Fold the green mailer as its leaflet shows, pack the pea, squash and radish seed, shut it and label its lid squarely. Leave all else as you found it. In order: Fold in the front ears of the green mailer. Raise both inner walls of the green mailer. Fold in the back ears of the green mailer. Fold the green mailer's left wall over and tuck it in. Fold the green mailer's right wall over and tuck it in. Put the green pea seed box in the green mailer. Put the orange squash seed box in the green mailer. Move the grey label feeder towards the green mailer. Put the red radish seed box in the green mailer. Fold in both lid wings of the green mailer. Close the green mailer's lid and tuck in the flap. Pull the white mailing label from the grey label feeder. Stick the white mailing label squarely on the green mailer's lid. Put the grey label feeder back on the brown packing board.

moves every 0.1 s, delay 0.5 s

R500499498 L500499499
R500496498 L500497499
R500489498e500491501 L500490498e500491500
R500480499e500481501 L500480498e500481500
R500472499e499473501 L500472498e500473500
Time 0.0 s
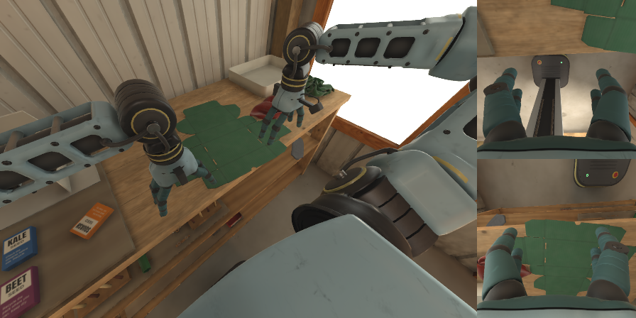C550 R531580351500600500422500437112t519434631i519566631m481566631r481434631e592517305 L466586300500600500578500562112t519566631i519434631m481434631r481566631e406540253 E462550

R500469498e499471501 L500469498e500470500
R500472498e500472501 L499472499e500472500
R500480498e500479502 L499480499e500479500
R500489499
hold
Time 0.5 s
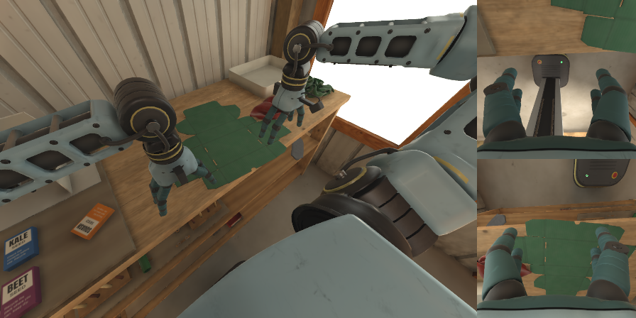C550 R531580350500600500422500437112t519434631i519566631m481566631r481434631e592516305 L466586300500600500578500562112t519566631i519434631m481434631r481566631e406539253 E462550

hold
hold
hold
E511500
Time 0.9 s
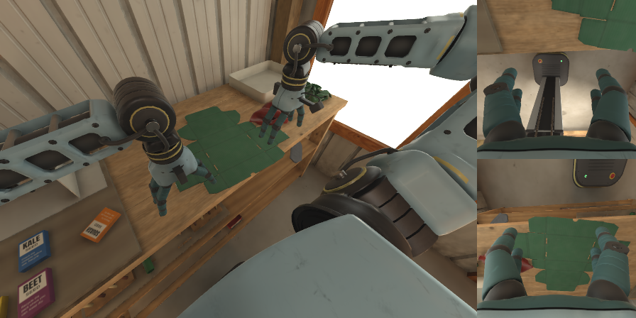C550 R531580350500600500422500437112t519434631i519566631m481566631r481434631e592517305 L466586300500600500578500562112t519566631i519434631m481434631r481566631e406540253 E462550

E534499
E568497
E602496
E629495
E644495
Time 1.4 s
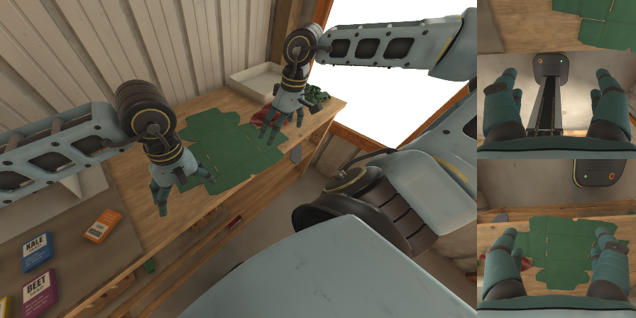C550 R531580351500600500422500437112t519434631i519566631m481566631r481434631e592517305 L466587300500600500578500562112t519566631i519434631m481434631r481566631e406540253 E462550

E645495
E632495
E607496
E571497
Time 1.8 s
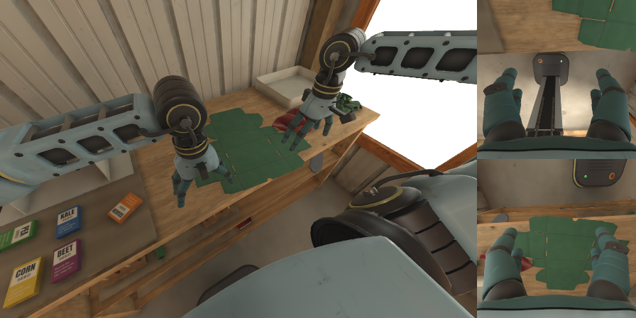C549 R569580332500600500405500468112t519434631i519566631m481566631r481434631e611518269 L490587307500600500595500532112t519566631i519434631m481434631r481566631e418540283 E482549

hold
hold
hold
hold
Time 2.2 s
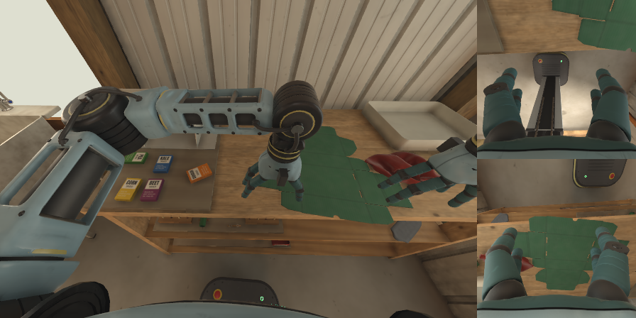C548 R608581285500600500402500518112t519434631i519566631m481566631r481434631e614518209 L527587301500600500598500481112t519566631i519434631m481434631r481566631e453541315 E511548

hold
hold
L499485518502496498500t500498500i500502500m500502500r500497500
L499470537504491496500t500488500i500512500m500512500r500488500
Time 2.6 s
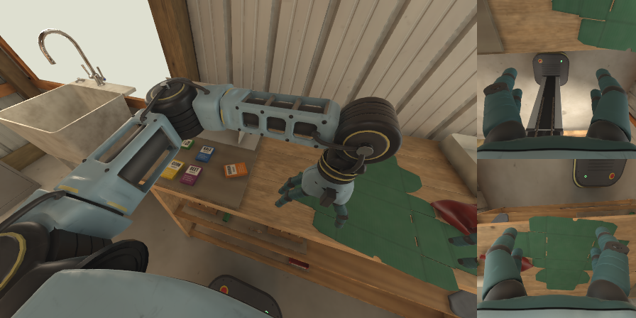C547 R616581264500600500407500536112t519434631i519566631m481566631r481434631e608518188 L539587295500600500593500463112t519566631i519434631m481434631r481566631e469541322 E522548

L499456553505487494500t500488500i500512500m500512500r500488500
L498451560505485494500t500489500i500511500m500511500r500489500
L498451559505486494500t500497501i500505501m500505501r500495501
L499455554505487495500t500487501i500520501m500520501r500480501
L499466541505490496500t500496500i500506500m500506500r500494500
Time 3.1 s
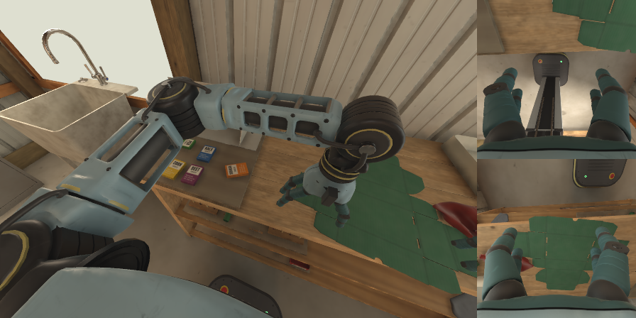C547 R616581263500600500407500536112t519434631i519566631m481566631r481434631e607518188 L540583301502600502595499468102t519558632i519441632m481441632r481559632e467540323 E522548

L499477528504493497500t500486499i500521499m500521499r500479499
L498487515t500505499i500493499m500493499r500508499
Lr500510499
hold
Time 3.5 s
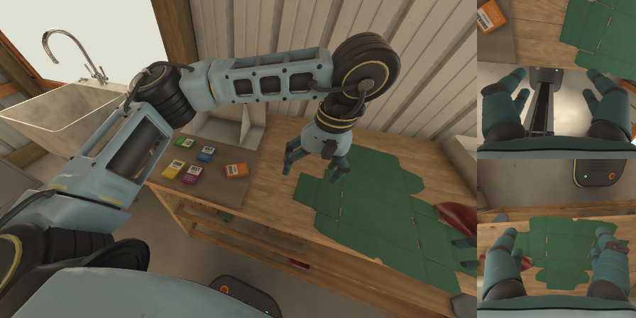C547 R616581263500600500407500536112t519434631i519566631m481566631r481434631e608518188 L540570316506600506598495480082t519550632i519451632m481451632r481549632e463534323 E522548

Li500494499m500494499
hold
L499500499
hold
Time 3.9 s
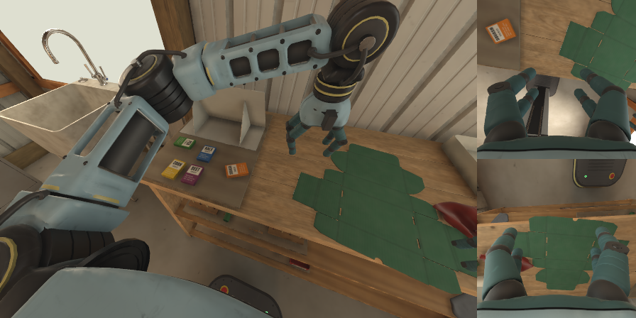C547 R616581263500600500407500536112t519434631i519566631m481566631r481434631e608518188 L540564324508599510599493486079t519549631i519454632m481454632r481547632e462531322 E522548

hold
L498500499
hold
L497499498
hold
L498499499
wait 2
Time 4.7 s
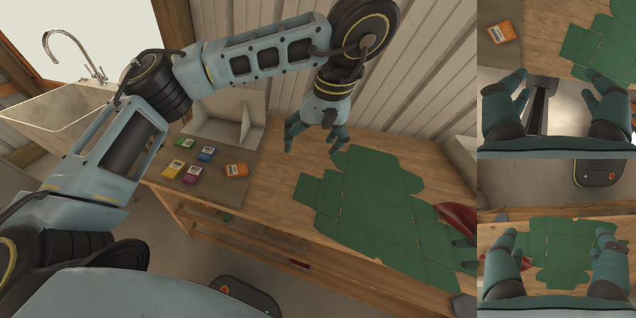C547 R616581263500600500407500536112t519434631i519566631m481566631r481434631e608518188 L540564324508599510599493486084t519550631i519450631m481450631r481550631e462531322 E522548

hold
B503501495
B510502481
B519505462
B527506447
B531507442
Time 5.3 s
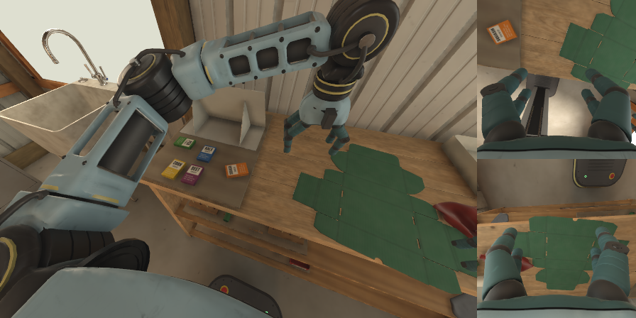C547 R616581263500600500407500536112t519434631i519566631m481566631r481434631e608518188 L540564324508599510599493486084t519550631i519450631m481450631r481550631e461531322 E522548

B529506446
B521505459
B511502478
hold
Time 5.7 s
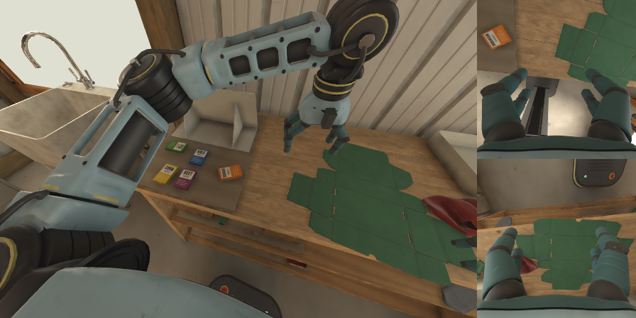C547 R616581264500600500407500536112t519434631i519566631m481566631r481434631e608518189 L540564324508599510599493486084t519550631i519450631m481450631r481550631e462531323 E522548

hold
hold
hold
hold
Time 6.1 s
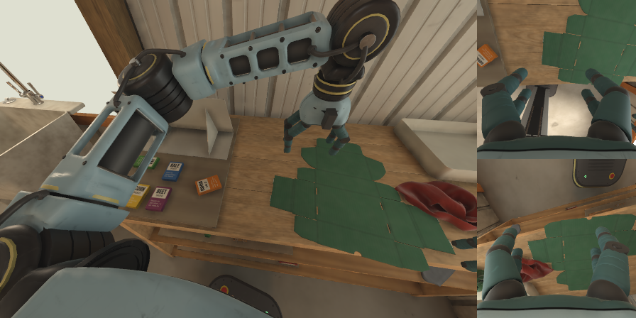C548 R616581263500600499407500536112t519434631i519566631m481566631r481434631e607518186 L539564323508599510599493486084t519550631i519450631m481450631r481550631e461531321 E522548

hold
hold
hold
hold
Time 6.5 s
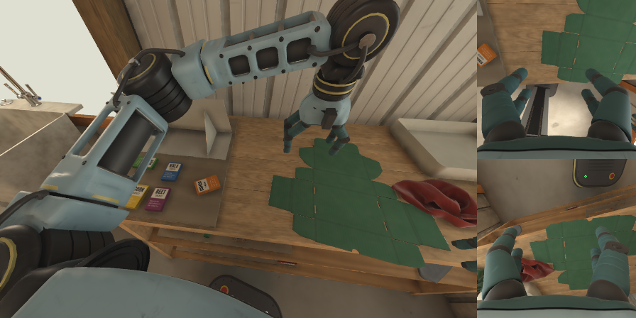C547 R616581264500600500407500536112t519434631i519566631m481566631r481434631e608518188 L540564324508599510599493486084t519550631i519450631m481450631r481550631e462531322 E522548

hold
hold
L491489519502495498500
L483478538504490497500
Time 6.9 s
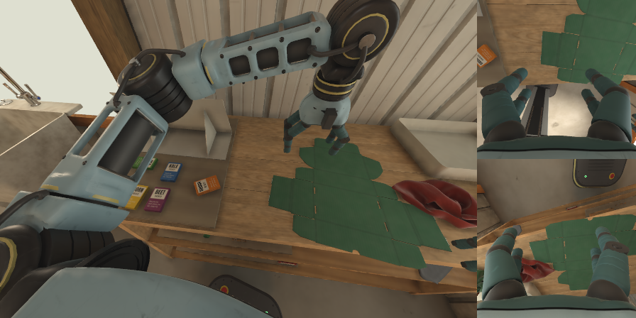C547 R616581263500600500407500536112t519434631i519566631m481566631r481434631e608518188 L540564324508599510599493486084t519550631i519450631m481450631r481550631e462531322 E522548

L476469556505486495500
L473465563506484495500
L472464565507484495500
L471465565507483495500
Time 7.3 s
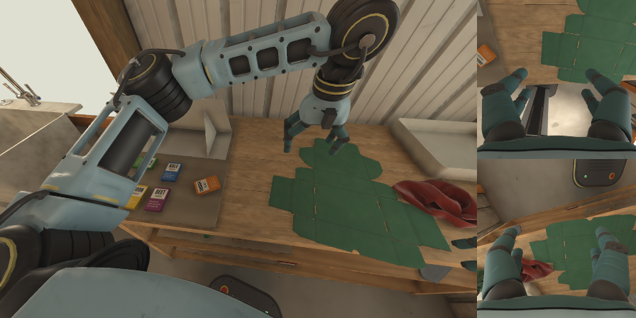C547 R616581263500600500407500536112t519434631i519566631m481566631r481434631e607518188 L539563326509599511599493488084t519550631i519450631m481450631r481550631e461531322 E522548

L468467565508483495500
L464472565508483496500
L458479564508483497500
L452486562508483498500
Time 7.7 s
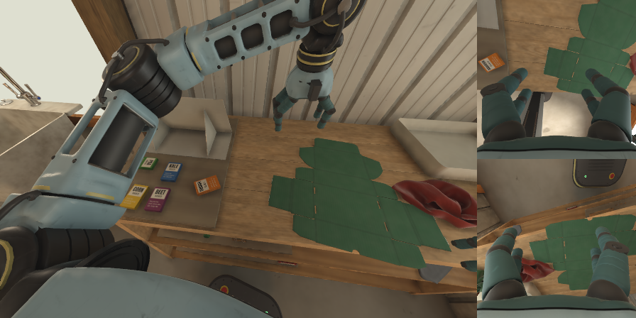C547 R616581263500600500407500536112t519434631i519566631m481566631r481434631e608518188 L533554342511598517599488501084t519550631i519450631m481450631r481550631e456528322 E522548

L448492560508483498500
L445496559509483498500
L444499557509484499500
L442501556509484499500
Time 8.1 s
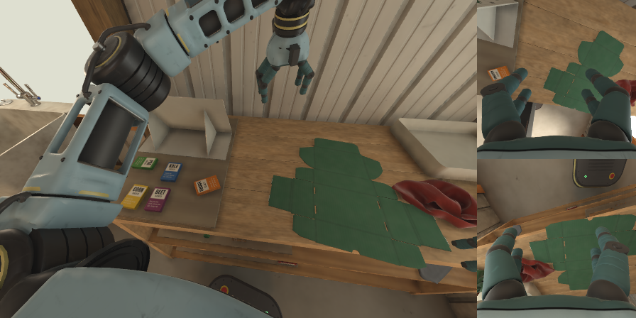C547 R616581263500600500407500536112t519434631i519566631m481566631r481434631e608518188 L521545365511596527597483520084t519550631i519450631m481450631r481550631e452525322 E522548

L440505553508484500500
L438510550508484500500
L436517544508485501500
L434523538508485502500
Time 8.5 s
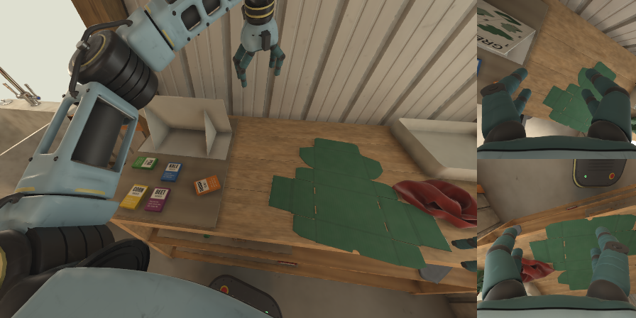C547 R616581263500600500407500536112t519434631i519566631m481566631r481434631e608518187 L505543383508593536591479535084t519550631i519450631m481450631r481550631e445525322 E522548

L432528534507486503500
L432530531507486503500
L432531530506487503500
L433531528506487503500
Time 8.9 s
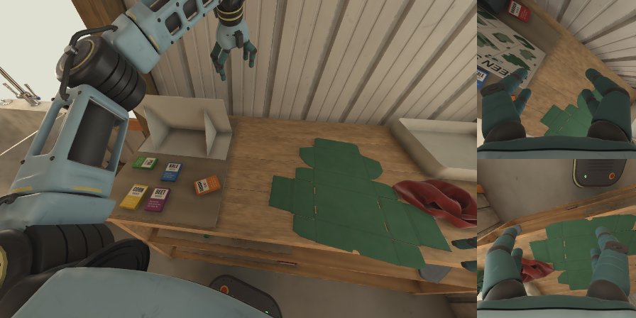C547 R616581263500600500407500536112t519434631i519566631m481566631r481434631e608518187 L487546398501590544585476547084t519550631i519450631m481450631r481550631e439527323 E522548

L436529527506488503500
L441527524506489503500
L455520518504491502500
L469514512503494501500
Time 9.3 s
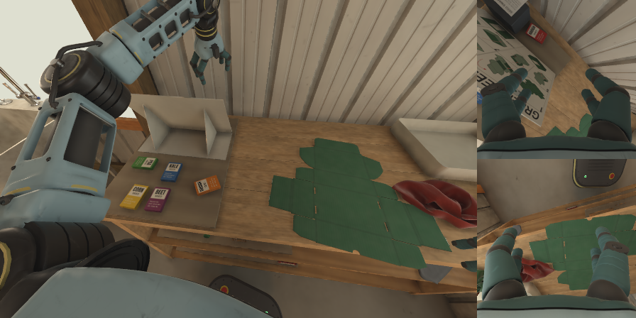C547 R616581263500600500407500536112t519434631i519566631m481566631r481434631e608518187 L466555408492587549578475557084t519550631i519450631m481450631r481550631e429533323 E522548

hold
hold
hold
hold
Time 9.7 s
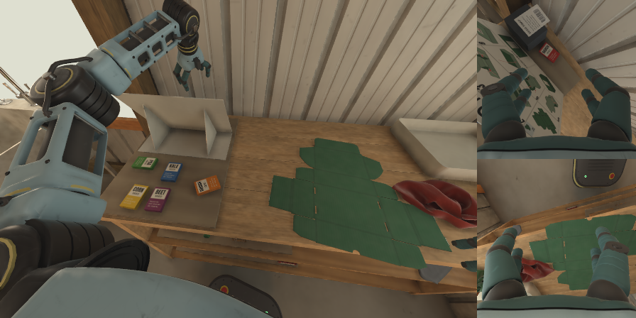C547 R616581263500600500407500536112t519434631i519566631m481566631r481434631e608518187 L450563415485584552572473564084t519550631i519450631m481450631r481550631e422537322 E522548

hold
hold
hold
hold
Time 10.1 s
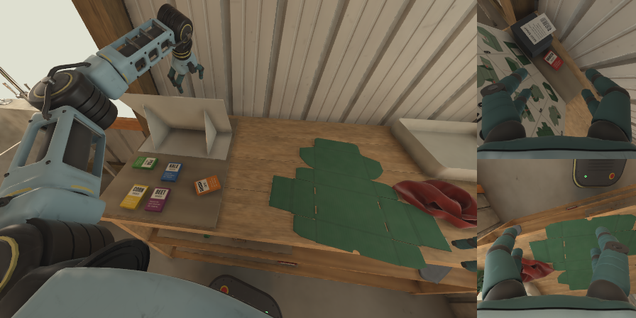C547 R616581263500600500407500536112t519434631i519566631m481566631r481434631e608518187 L446565416483583553571473565084t519550631i519450631m481450631r481550631e421538322 E522548

L500499499
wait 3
R498505501504485502500t500512500i500488500m500488500r500512500 L509491480497513499500t500489500i500511500m500511500r500489500
R497512504509469504500 L518483462494527498500
R496517507512456506500t500511499i500489499m500489499r500511499 L526475446491539497500t500489500i500511500m500511500r500489500
R495519507514450507500t500510499i500490499m500490499r500510499 L529472438491544496500t500489500i500511500m500511500r500489500
R494519509515449506500t500512500i500489500m500489500r500511500 L531475435491543495500t500488500i500512500m500512500r500489500
R493520511515448506500t500513500i500488500m500488500r500512500 L532480435492540494500t500488500i500512500m500512500r500488500e475498484
R492519513516448504500t500513500i500488500m500488500r500512500 L532488434493534492500t500489500i500512500m500512500r500488500
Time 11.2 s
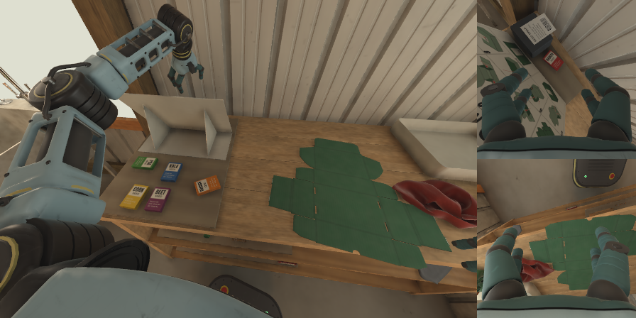C548 R616581263499600501405499531103t519441632i519560632m481560632r481440632e608520186 L448564414486584553574474562074t519544631i519455631m481455631r481546631e418538320 E522548

R491519513517448503500t500512500i500488500m500488500r500512500 L532495432494528490500t500494500i500506500m500506500r500494500
R489518514518448502500t500512500i500488500m500488500r500512500 L531504431494523489500t500496500i500506500m500506500r500494500
R487518515519448501500t500512500i500488500m500488500r500512500 L531513432494520489500t500496499i500506499m500506499r500494499
R486517517520449499500t500507500i500488500m500488500r500512500 L530525437493518490500t500491497i500513496m500513496r500487496
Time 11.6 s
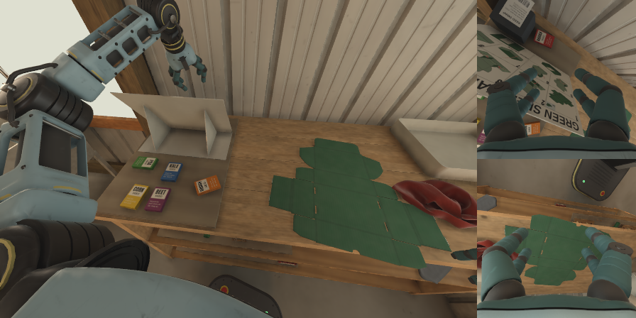C547 R614588267486598513404490473071t519458631i519545631m481545631r481455631e611528184 L459556395513588545594474524043t519528631i519470631m481470631r481531632e408538315 E522548

R485517518521449498500t500505500i500493500m500493500r500507500 L530536442491517492500t500500499i500501500m500501500r500498500
R484516519522450497500t500503500i500494500m500494500r500506500 L529545448490516494500t500503501
R483516519522450497500t500503499i500495499m500495499r500505499 L528551451489515495500
R482515519523450496500t500511497i500483495m500483495r500517495 L527554454489515496500
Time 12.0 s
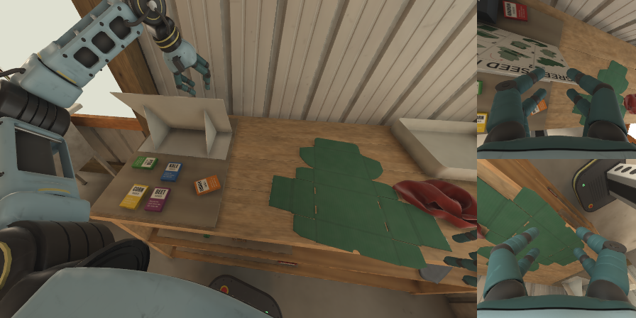C547 R611593272474595519433496426042t519473631i519531631m481531631r481469631e614535186 L469556375533588534594465500027t519521631i519478631m481478631r481523631e400540309 E522548

R481514518523450495500t500504499i500493498m500493498r500507498 L526556455489515496500
R480513518524451494500t500498501i500503501m500503501r500497501 L526557456489515496500r500501500
R480512519524451494500 L526557456489515496500
R479512519524451494500 L526557456489514496500e506512506
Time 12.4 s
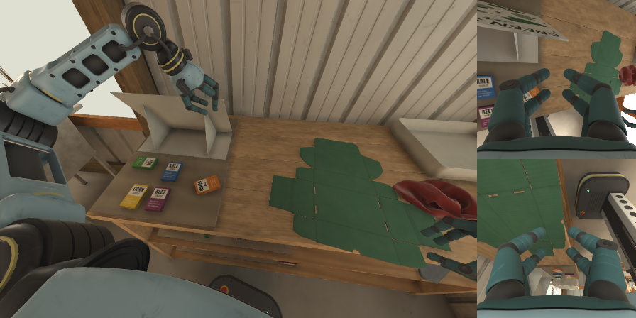C547 R607598277465591522474514404029t519478631i519523631m481523631r481477631e618542189 L477565360542588522591459489023t519520631i519481631m481481631r481519631e395545306 E522548

R479512519524452493500m500502501r500498501 L526556456489514497500e508511509
R479511518523454494500i500501500 L526554458490514497500e511511511
R481510516522458494500 L523549462491513497500
R486507512517468495500 L517537470493510497500
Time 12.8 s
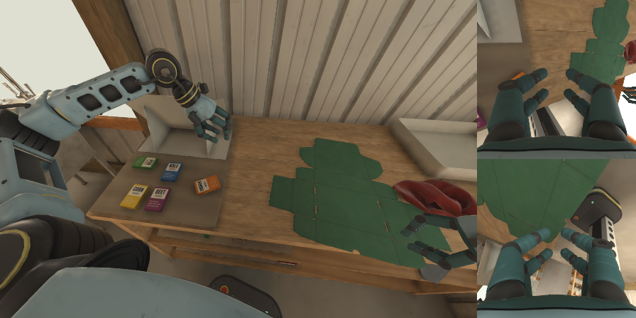C547 R601602283457587523525536410020t519481630i519517630m481517630r481483630e620549195 L486582347548588506587454480025t519521631i519479631m481479631r481521631e395549305 E522548

R490504508512478497500 L511525480495506498500
L505513488
R497500501503495499500 L502505494
hold
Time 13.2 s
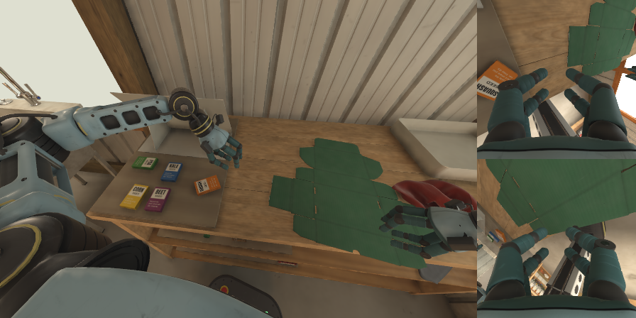C547 R594607289450584520569552450025t519479631i519521631m481521631r481479631e622558201 L495601332550585487581448473025t519521631i519479631m481479631r481521631e397553308 E522548

hold
hold
hold
hold
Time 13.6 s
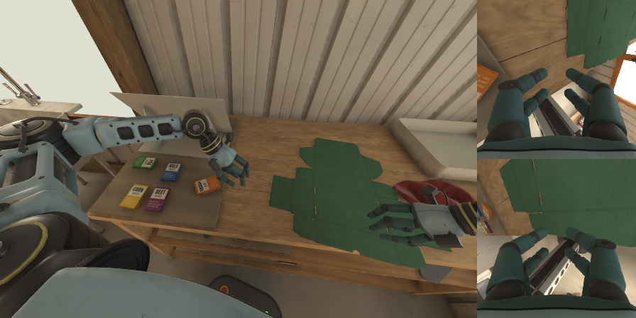C547 R592608291449584519578555469026t519479631i519521631m481521631r481479631e622561204 L498607327551584481579445471025t519521631i519479631m481479631r481521631e399555309 E522548

hold
R499499498
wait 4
B500494502
B499482505
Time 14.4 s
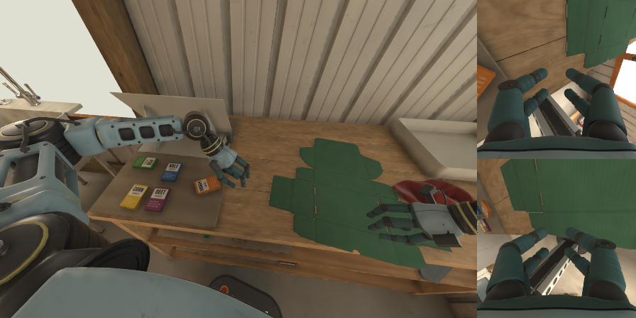C547 R591608291449584519578554470026t519479631i519521631m481521631r481479631e622561204 L498608327551584480578445471025t519521631i519479631m481479631r481521631e399555310 E522548

B498469509
R504501497 B497457512
B497448514
B496441516
B496437518
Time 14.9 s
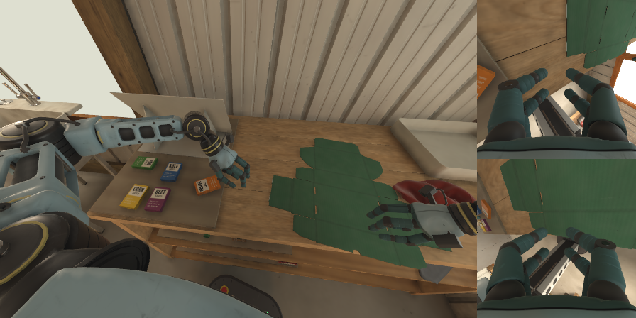C548 R592607291449584519579554470026t519479631i519521631m481521631r481479631e624560203 L499608327551583480578445471025t519521631i519479631m481479631r481521631e401555309 E522548

B497436518
B497439517
B497445515
B497453514
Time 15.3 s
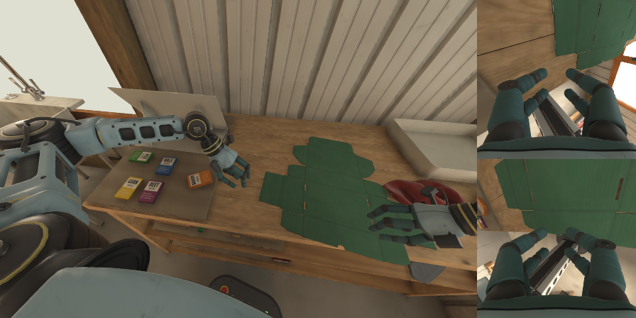C547 R592608291449584519578554470026t519479631i519521631m481521631r481479631e625560203 L498608327551584481578445471025t519521631i519479631m481479631r481521631e402555308 E522548

L497500500 B498463511
B498475507
B499487503
hold
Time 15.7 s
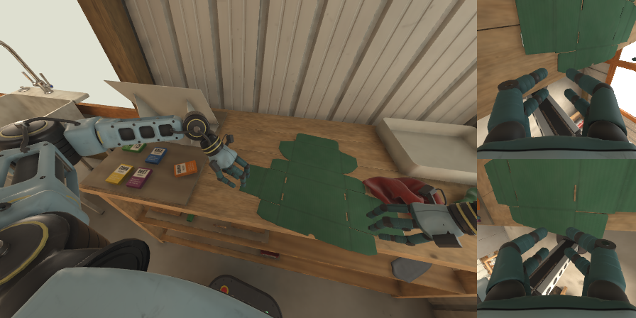C547 R591608291449584519578555470026t519479631i519521631m481521631r481479631e621561204 L498608327551584481579446471025t519521631i519479631m481479631r481521631e398555310 E522548

hold
hold
hold
hold
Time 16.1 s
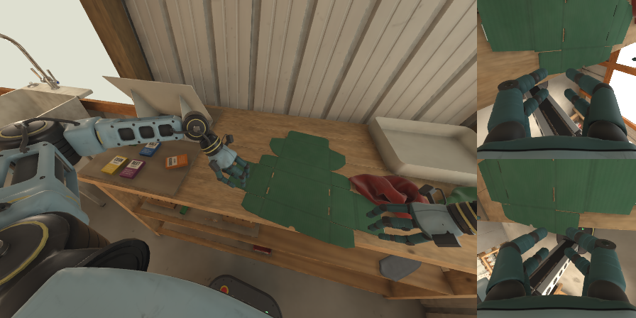C547 R591608292449584519578555470026t519479631i519521631m481521631r481479631e621561205 L497608327551584481579446471025t519521631i519479631m481479631r481521631e397555310 E522548

R501520494 L502519497500501500500
R500537491500501500500 L501537495500502500500
R500542491500502500500 L501542495
R500533492 L501532496501502500500
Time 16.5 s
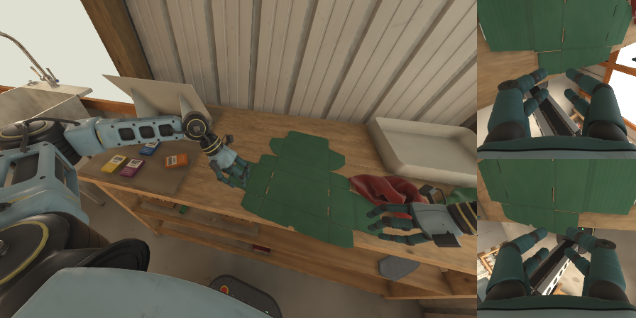C548 R591608291449584519578554470026t519479631i519521631m481521631r481479631e623560204 L498608327551584480578445471025t519521631i519479631m481479631r481521631e400555309 E522548

R501518495 L501518497
hold
hold
hold
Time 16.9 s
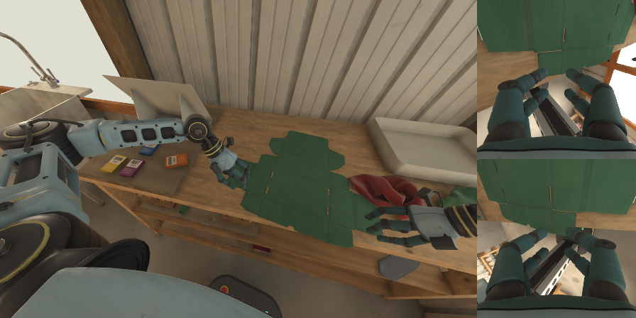C547 R591614290449584519578555470026t519479631i519521631m481521631r481479631e622561203 L498614327551584480578445470025t519521631i519479631m481479631r481521631e400557311 E522548

R499500499
hold
hold
hold
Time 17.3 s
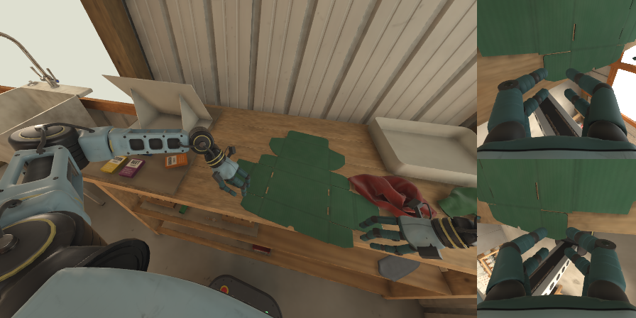C547 R592620289449584520578555469026t519479631i519521631m481521631r481479631e622561202 L499620326550584480578446469025t519521631i519479631m481479631r481521631e401558311 E522548

hold
L499499500
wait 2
R497514501 L499515499500499500500
R495527503501499499500 L499528499
R494533504 L501535498
R493530504 L504531497
R490519504 L508520496
R487510504 L511510494
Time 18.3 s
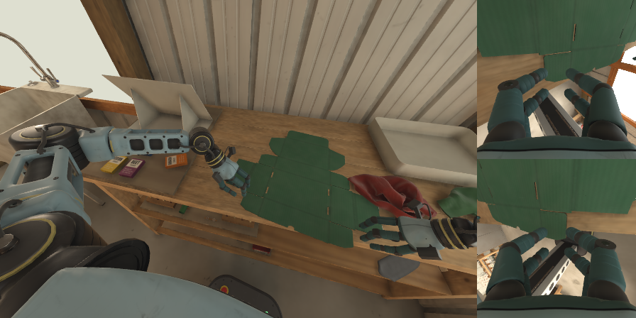C547 R592620288449584520578555469026t519479631i519521631m481521631r481479631e622561202 L499620326550584480578446469025t519521631i519479631m481479631r481521631e401559311 E522548

R483503505 L515504492
R482501506i500502501 L517502492
R485497505i500503502 L514498493i500497501m500497501
R490492503i500504502 L510493495i500496501m500496501
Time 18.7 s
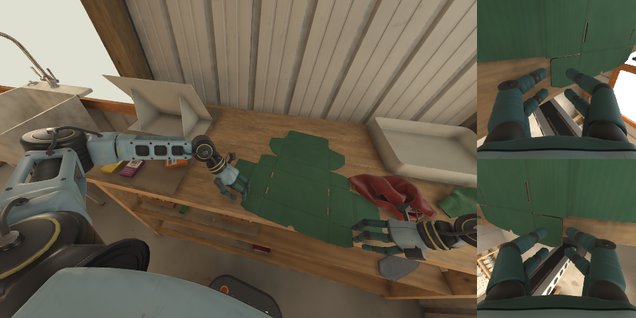C547 R590629290449584520578554470026t519479631i519521631m481521631r481479631e621566204 L500630326550584480578446469025t519521631i519479631m481479631r481521631e403562312 E522548

R491488503 L509488496m500498501
R491484503m500496499 L508484496e503494503
R491480503i500497500 L508480496i500503500m500504500e502491503
R490478502i500494499m500492498 L507478495i500507499m500507499
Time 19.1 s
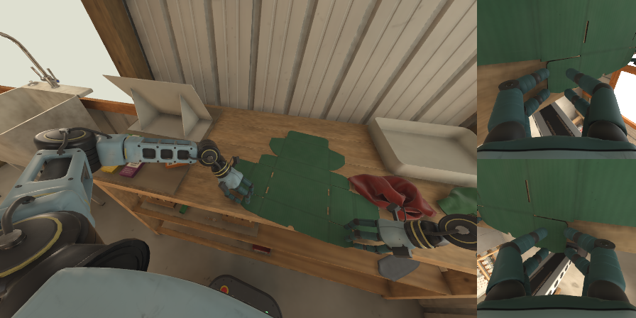C547 R586631292450584520579554470024t519479631i519519630m481522631r481479631e621568206 L504631324550584480578446469024t519521631i519481631m481480630r481521631e406563315 E522548

R489479502i500491499m500489498 L508479494i500509499m500510499
R491483502i500489498m500487497 L507483495i500511498m500512498
R499489498500500502500i500488498m500486497 L499489498i500513498m500514498
R509495495i500487498m500485497 L490495502i500514497m500515497
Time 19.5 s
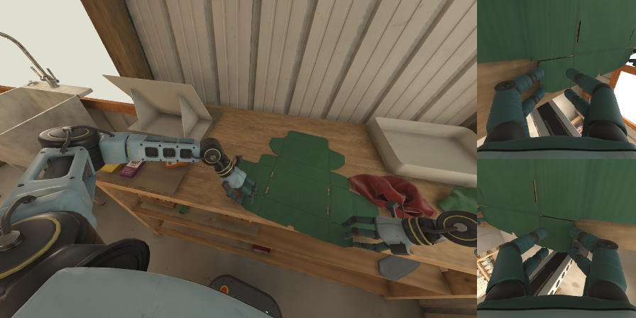C547 R584626292451585520579553469033t519479631i519528632m481528632r481479631e621567206 L505626323550585480579447469034t519521631i519471632m481471632r481521631e406561315 E522548

R516503492i500488498m500486497 L483503505i500513497m500514497
R519509491i500493498m500492498 L480508507
R516510492i500502500m500503501 L482510506i500498500m500498500
R511508494i500505501m500507502 L487508504i500495501m500494501
